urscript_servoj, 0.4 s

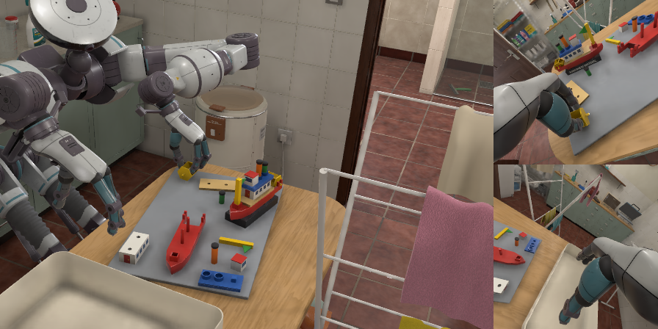R joints 41 110 11 103 102 -64 17, 666 -553 264, 0 0 -100, 100 0 0, 119, tips 21 -14 152, 30 130 154, 6 130 155. L joints 136 39 -91 143 63 -100 109, 540 38 57, 1 0 -100, -99 -13 -1, 20, tips 21 -38 153, 30 -77 155, 6 -80 154. Torso joints 273. Camera 1316 -1270 891, -36 80 -48, 90 44 7
servoj([0.7083, 1.9132, 0.1855, 1.7920, 1.7838, -1.1147, 0.3020]) # right
rq_move(0) # right
set_thumb([0.021, -0.014, 0.152]) # right
set_index([0.030, 0.130, 0.154]) # right
set_middle([0.006, 0.130, 0.155]) # right
servoj([2.3738, 0.6740, -1.5889, 2.4892, 1.1018, -1.7464, 1.8987]) # left
rq_move(211) # left
set_thumb([0.021, -0.038, 0.153]) # left
set_index([0.030, -0.077, 0.155]) # left
set_middle([0.006, -0.080, 0.154]) # left
set_torso([0.273])

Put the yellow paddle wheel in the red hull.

servoj([0.7100, 1.9139, 0.1867, 1.7907, 1.7856, -1.1165, 0.3009]) # right
servoj([2.4206, 0.6791, -1.5532, 2.4615, 1.1564, -1.6967, 1.7993]) # left
rq_move(244) # left
set_thumb([0.022, -0.044, 0.151]) # left
set_index([0.030, -0.071, 0.153]) # left
set_middle([0.006, -0.078, 0.154]) # left
set_torso([0.272])
